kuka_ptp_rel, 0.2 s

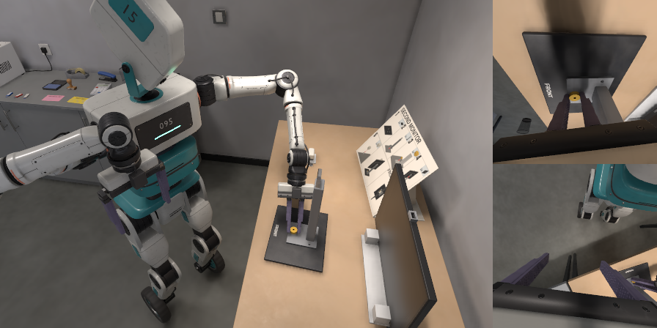R joints 130 55 -97 121 -57 100 -113, 330 -220 341, 0 0 -100, 0 100 0, 128. L joints 94 54 -125 99 97 -26 -14, 525 202 40, 33 -43 -84, 79 61 -1, 26. Torso joints 391. Base. Camera 911 -429 965, -53 55 -65, 73 68 -2

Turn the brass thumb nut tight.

R: PTP_REL {A1 0.27, A2 0.01, A3 -0.30, A4 -0.05, A5 0.08, A6 -0.09, A7 -0.15}
L: PTP_REL {A1 -4.77, A2 0.57, A3 6.97, A4 -4.56, A5 10.72, A6 -6.03, A7 -19.91}
L: GRIP(0.1)
